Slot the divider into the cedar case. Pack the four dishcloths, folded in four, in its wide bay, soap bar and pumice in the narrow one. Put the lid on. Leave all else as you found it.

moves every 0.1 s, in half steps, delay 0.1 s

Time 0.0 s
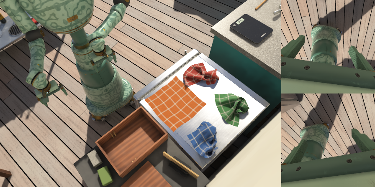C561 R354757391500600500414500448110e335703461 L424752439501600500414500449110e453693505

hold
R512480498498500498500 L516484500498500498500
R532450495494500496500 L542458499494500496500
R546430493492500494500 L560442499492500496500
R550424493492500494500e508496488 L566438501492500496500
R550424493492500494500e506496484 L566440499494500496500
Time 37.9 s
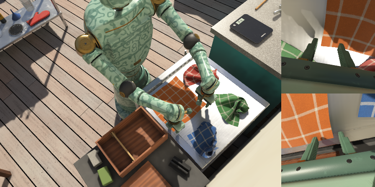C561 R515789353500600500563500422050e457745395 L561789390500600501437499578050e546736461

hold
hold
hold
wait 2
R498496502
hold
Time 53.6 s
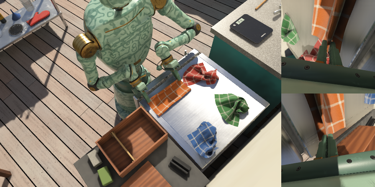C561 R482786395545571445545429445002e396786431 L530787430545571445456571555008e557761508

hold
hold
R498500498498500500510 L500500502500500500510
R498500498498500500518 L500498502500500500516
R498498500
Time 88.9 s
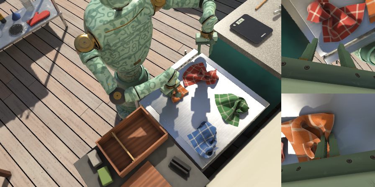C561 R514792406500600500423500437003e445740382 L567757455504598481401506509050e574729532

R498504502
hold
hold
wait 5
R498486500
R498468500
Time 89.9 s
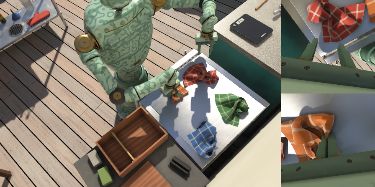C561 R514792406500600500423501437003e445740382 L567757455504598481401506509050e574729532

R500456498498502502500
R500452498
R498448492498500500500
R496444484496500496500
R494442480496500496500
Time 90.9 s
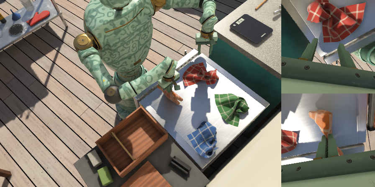C561 R512764399504600495422500437003e444722375 L567757455504598481401506509050e574729532

R496466488
hold
hold
hold
hold
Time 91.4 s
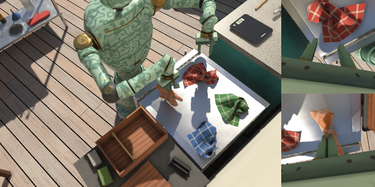C561 R511758397505600493422500437003e443716373 L567757455504598481401506509050e574729532

hold
hold
R498500502
hold
hold
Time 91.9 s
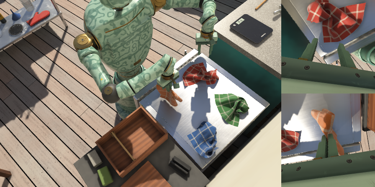C561 R511758397505600493422500437003e443716373 L567757455504598481401506509050e574729532

hold
hold
hold
hold
hold
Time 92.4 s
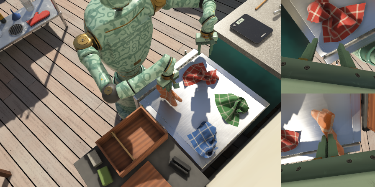C561 R511758397505600493422500437003e443716373 L567757455504598481401506509050e574729532

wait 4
R488484476
R475470450
R467464439
R467464439498500500500e460486483
R469462441
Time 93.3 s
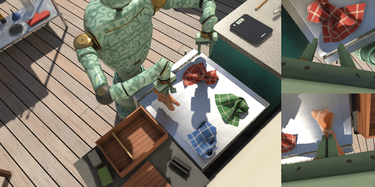C561 R506752387505600494422500437003e437713370 L567757455504598481401506509050e574729532

R469468441500500500500
R465480441502500498500
R461494441504500498500
R459500443504500498500
R457502443504500498500e454520491
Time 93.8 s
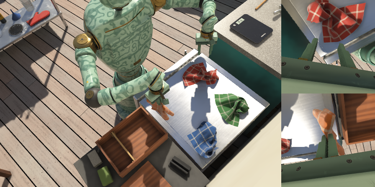C561 R496747370507600495422502437003e425711366 L567757455504598481401506509050e574729532

R457502443506500498500
R457502441506500496500
R459500441504500496500
R459504445504500498500
R467524461508500498500
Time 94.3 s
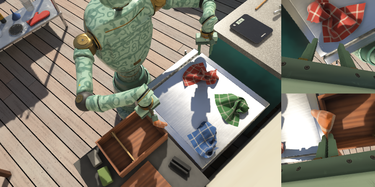C561 R485747355510600500423508437003e413715364 L567757455504598481401506509050e574729532

R476544476512500496500
R480554484512500494500
R482552486512500496500e484542506
R488532492
R496510496502500498500
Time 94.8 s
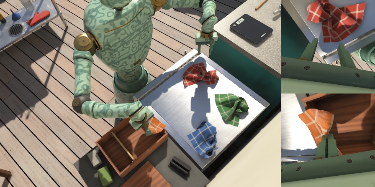C561 R479759349513599511423517438003e406724365 L567757455504598481401506509050e574729532

R500498500
hold
hold
hold
hold
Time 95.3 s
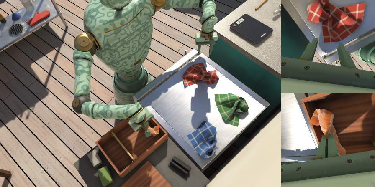C561 R479760348514598511423517438003e405725365 L567757455504598481401506509050e574729532

hold
hold
hold
hold
hold
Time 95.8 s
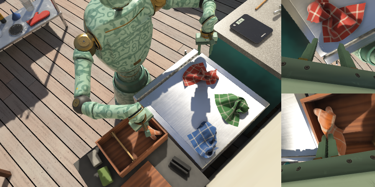C561 R479760348514598511423517438003e405725365 L567757455504598481401506509050e574729532

hold
hold
hold
hold
hold
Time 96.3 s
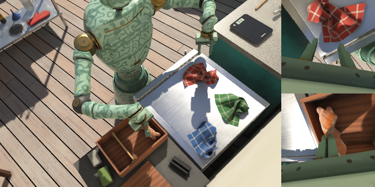C561 R479760348514598511423517438003e405725365 L567757455504598481401506509050e574729532

hold
hold
hold
hold
hold
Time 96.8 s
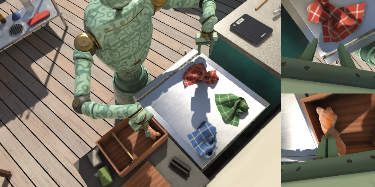C561 R479760348514598511423517438003e405725365 L567757455504598481401506509050e574729532

hold
hold
hold
hold
hold
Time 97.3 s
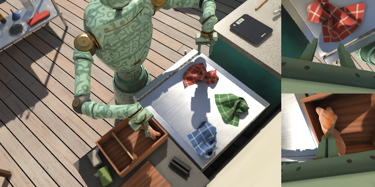C561 R479760348514598511423517438003e405725365 L567757455504598481401506509050e574729532

hold
hold
hold
R498502500
R494514496502500498500
R488526492
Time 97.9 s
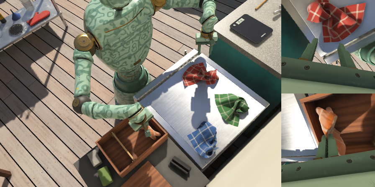C561 R478760348514598511424517438003e405725365 L567757455504598481401506509050e574729532

R484532490504500496500
R484534490504500496500
R484532488504500496500
R480530484504500496500
R478530482504500494500
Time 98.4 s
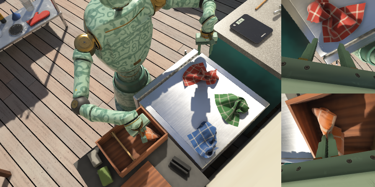C561 R474769345517598514424522439003e401730367 L567757455504598481401506509050e574729532

R478530482504500494500
R478530482
R478530482502500498500
R476530482
R478530482500500498500
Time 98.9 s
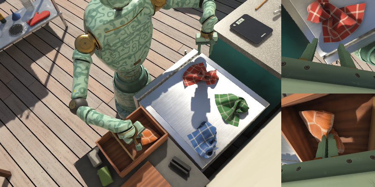C561 R469777341520596517425526439003e397735368 L567757455504598481401506509050e574729532

R482530486
R484528488
R486528490498500502500
R486526490
R492516494
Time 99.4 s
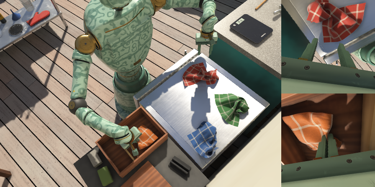C561 R464785336520597517425526439003e395738370 L567757455504598481401506509050e574729532

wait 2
R500500502
R500500502500500500510
R500500500500500500506
R500498500500500500506
R500498500498502500500
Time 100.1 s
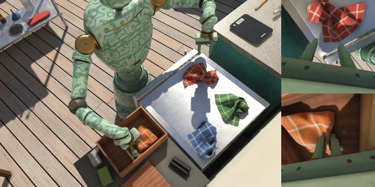C561 R463787336520597516425526439011e395739370 L567757455504598481401506509050e574729532

R498498500498502502509
R498498500
R500494500498500502503
R496480500496500502500
R492464498496500506504
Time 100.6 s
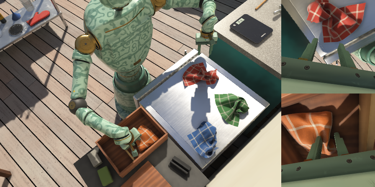C561 R463787336518597515424524439031e395738370 L567757455504598481401506509050e574729532

R492456496496500508500
R494454498494500508505
R496446512492500508500
R499436528490500510505e498472492
R501430534490500512500
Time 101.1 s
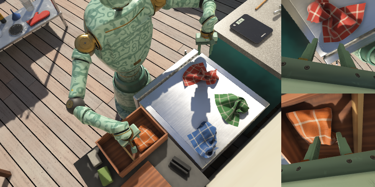C561 R462775336512599510423516438040e394732368 L567757455504598481401506509050e574729532

R503428534490500512505
R503430534492500512500
R503436532492500512500
R500458522
hold
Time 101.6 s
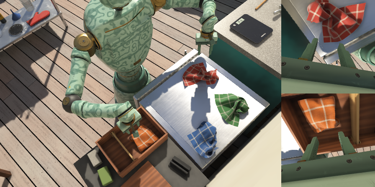C561 R462757345502600500422501437050e395720365 L567757455504598481401506509050e574729532

hold
R500500500500500502500
hold
hold
R500528484500498498497
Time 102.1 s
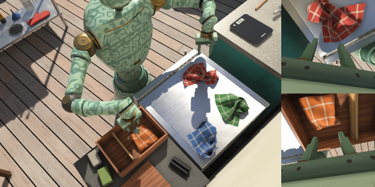C561 R462755346500600500422499437050e395719365 L567757455504598481401506509050e574729532

R499556470500498498495
R499570464
R499570464500500500497
R499568466e514548510
R499568468
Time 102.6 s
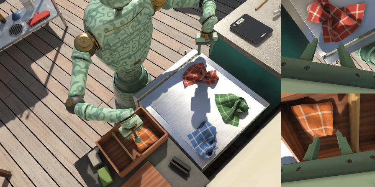C561 R462768339500600500423500437042e397727366 L567757455504598481401506509050e574729532

R500556478
R500544492
R498536500
R498536502
R500536500
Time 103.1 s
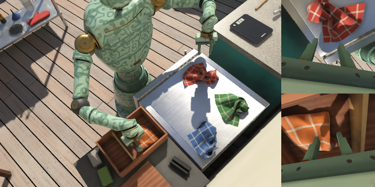C561 R462783334500600500423500437042e399735368 L567757455504598481401506509050e574729532

R500536500
R500522500
hold
R498506500500500500500
hold
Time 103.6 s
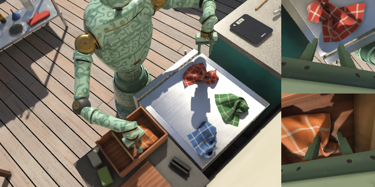C561 R462789334500600500423500437042e399738370 L567757455504598481401506509050e574729532

hold
hold
hold
R498504500
hold
hold
hold
hold
hold
R498502500
hold
R498504500
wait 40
R498504500500500500493
hold
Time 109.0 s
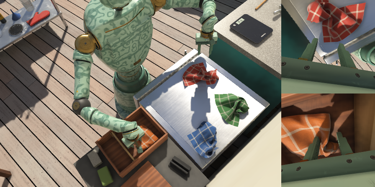C561 R462789334501600500423501437042e399738370 L567757455504598481401506509050e574729532

hold
R498504500498500502500
R498504500498500502493
hold
R496504500500500502493
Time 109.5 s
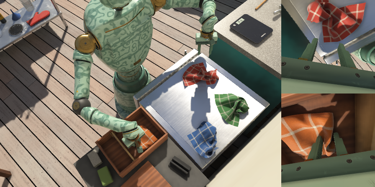C561 R463789334501600500423501437028e399739370 L567757455504598481401506509050e574729532

hold
R498506498500500500490
R498504498498500500490
R496504500
hold
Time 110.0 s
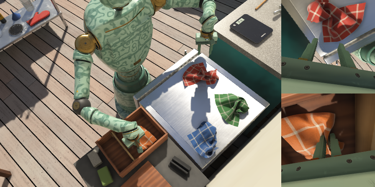C561 R463789334501600500423501436012e399739370 L567757455504598481401506509050e574729532

R496504498500500502496
hold
hold
hold
R498504500500500500495
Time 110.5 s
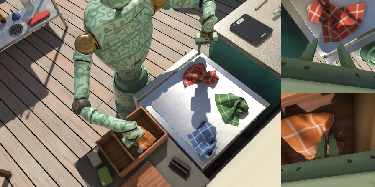C561 R462789334501600500423501436007e399738370 L567757455504598481401506509050e574729532

hold
hold
hold
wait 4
R502482504
R504460508500502502500
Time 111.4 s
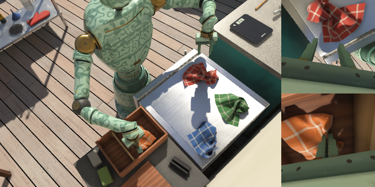C561 R462789334501600500423501436004e399738370 L567757455504598481401506509050e574729532

R506446508
R508442510
R512434514
R518428520
R522422524
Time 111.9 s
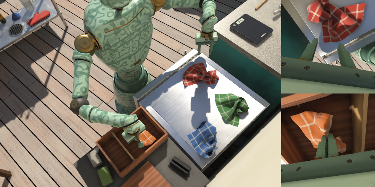C561 R465773337500600500422500437004e400732367 L567757455504598481401506509050e574729532

R522422526500500502500
R520422524
R518426522500500500500
R512454514
hold
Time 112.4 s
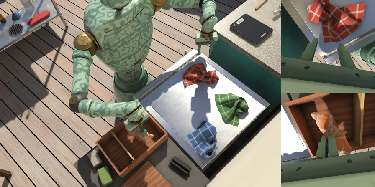C561 R471753343500600499422499437004e404719364 L567757455504598481401506509050e574729532

R500500500
hold
hold
hold
hold
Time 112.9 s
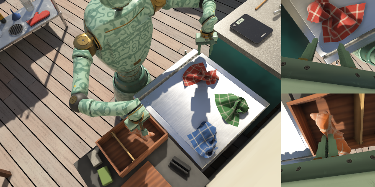C561 R471753343500600500422500437004e405717364 L567757455504598481401506509050e574729532

hold
hold
hold
hold
hold
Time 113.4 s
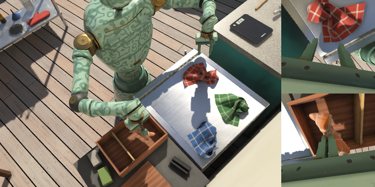C561 R471753343500600500422500437004e405717364 L567757455504598481401506509050e574729532

hold
hold
hold
hold
hold
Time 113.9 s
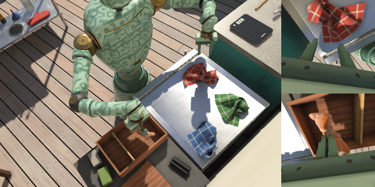C561 R471753343500600500422500437004e405717364 L567757455504598481401506509050e574729532

hold
hold
hold
hold
hold
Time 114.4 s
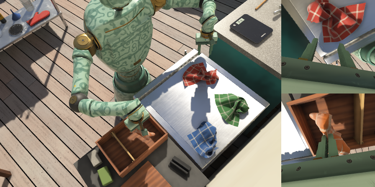C561 R471753343500600500422500437004e405717364 L567757455504598481401506509050e574729532

hold
hold
hold
hold
hold
